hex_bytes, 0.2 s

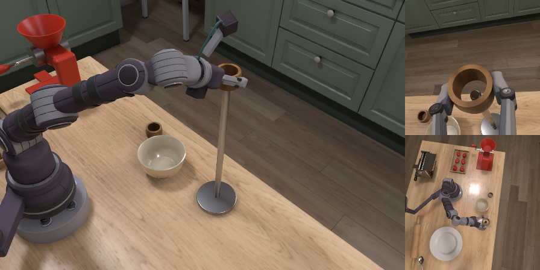R 55 386 542, 47 55 69, 83 0 -56, 41. Camera 747, 2 70 72, 100 -3 0

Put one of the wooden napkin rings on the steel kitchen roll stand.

7357F988580D8007F9B23
